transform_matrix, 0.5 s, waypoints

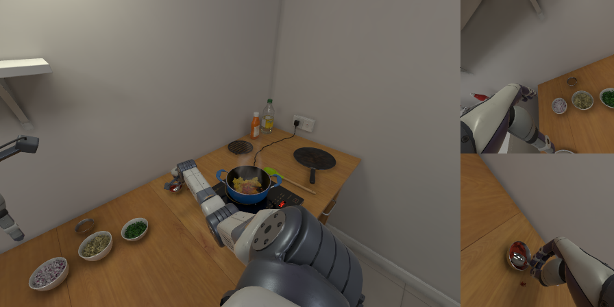R 646 -617 844, 5 -30 -95, 96 -24 13, 2, tips 15 39 125, 24 55 125, 6 55 126, -11 43 57, -22 41 52. L 619 -84 1167, 0 0 -100, -100 0 0, 96, tips 15 12 123, 21 -106 124, 4 -106 125, -13 -107 122, -28 -104 102. Base. Head -63 33. Camera 91 -80 1499, 38 -75 -55, -89 -46 0
right matrix: 0.272 0.961 0.055 0.646 0.921 -0.244 -0.303 -0.617 -0.278 0.133 -0.951 0.844; gripper: 0.002; thumb: 0.015 0.039 0.125; index: 0.024 0.055 0.125; middle: 0.006 0.055 0.126; ring: -0.011 0.043 0.057; little: -0.022 0.041 0.052
left matrix: 0.001 -1.000 -0.001 0.619 -1.000 -0.001 0.000 -0.084 0.000 0.001 -1.000 1.167; gripper: 0.096; thumb: 0.015 0.012 0.123; index: 0.021 -0.106 0.124; middle: 0.004 -0.106 0.125; ring: -0.013 -0.107 0.122; little: -0.028 -0.104 0.102
base: 0.000 0.000 0.000
head: -1.098 0.577

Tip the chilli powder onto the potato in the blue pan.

right matrix: 0.282 0.953 0.110 0.648 0.957 -0.272 -0.096 -0.617 -0.061 0.133 -0.989 0.842; gripper: 0.000; thumb: 0.015 0.048 0.122; index: 0.023 0.052 0.124; middle: 0.006 0.051 0.124; little: -0.021 0.041 0.052
left matrix: 0.001 -1.000 -0.001 0.619 -1.000 -0.001 -0.001 -0.083 0.001 0.001 -1.000 1.167
